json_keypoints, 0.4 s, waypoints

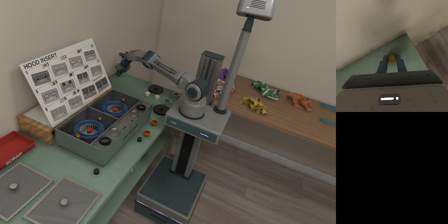R -269 -741 864, -19 -46 -87, -91 40 -2, 24. Base. Camera 1362 277 1834, -79 -26 -56, -41 90 16
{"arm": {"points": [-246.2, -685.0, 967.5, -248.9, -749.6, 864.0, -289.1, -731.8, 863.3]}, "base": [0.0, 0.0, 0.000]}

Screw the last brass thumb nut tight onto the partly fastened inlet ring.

{"arm": {"points": [-246.3, -685.3, 989.2, -259.9, -745.0, 885.6, -278.3, -736.9, 885.3]}, "base": [0.0, -0.1, -0.001]}
